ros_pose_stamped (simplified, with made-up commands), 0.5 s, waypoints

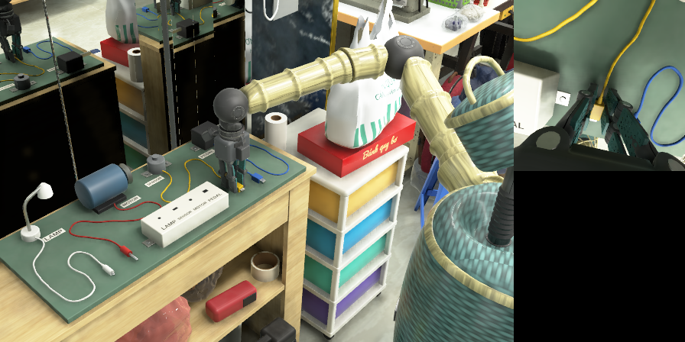R 711 -275 33, -1 0 -100, -33 -94 1, 17. Base. Camera 95 990 1059, 32 -75 -58, -92 -40 1
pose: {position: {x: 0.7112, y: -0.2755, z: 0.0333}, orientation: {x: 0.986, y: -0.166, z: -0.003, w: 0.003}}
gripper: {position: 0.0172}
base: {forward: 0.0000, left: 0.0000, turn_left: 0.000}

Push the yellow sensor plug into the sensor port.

pose: {position: {x: 0.7140, y: -0.2446, z: 0.0973}, orientation: {x: 0.967, y: -0.165, z: 0.189, w: 0.035}}
gripper: {position: 0.0000}
base: {forward: -0.0001, left: 0.0000, turn_left: 0.000}
